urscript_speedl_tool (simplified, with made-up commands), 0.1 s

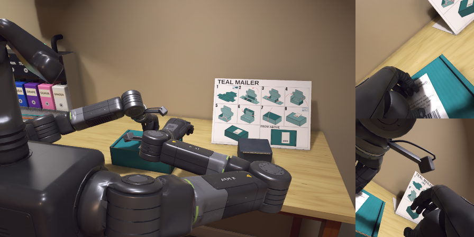R -5 446 848, 26 76 59, 30 -65 70, 35, tips 15 22 125, 21 72 125, 4 72 125, -12 72 122, -27 74 109. L -111 510 973, 1 100 6, -29 6 -96, 32, tips 15 -24 125, 21 -71 126, 4 -71 125, -12 -71 122, -28 -73 109. Base. Camera 608, -1 40 92, 100 2 0

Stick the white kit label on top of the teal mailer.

right: speedl(in_tool([-0.037, 0.003, -0.008, 0.00, 0.00, 0.00]), a=5)
right: rq_move(145)
right: set_thumb([0.000, 0.000, 0.000])
right: set_index([0.000, 0.000, 0.000])
right: set_middle([0.000, 0.000, 0.000])
right: set_ring([0.000, 0.000, 0.000])
right: set_little([0.000, 0.000, 0.000])
left: speedl(in_tool([0.007, 0.005, 0.004, 0.00, 0.00, 0.00]), a=5)
left: rq_move(164)
left: set_thumb([0.000, 0.000, 0.000])
left: set_index([0.000, 0.000, 0.000])
left: set_middle([0.000, 0.000, 0.000])
left: set_ring([0.000, 0.000, 0.000])
left: set_little([0.000, 0.000, 0.000])
set_base([0.000, 0.000, 0.00])
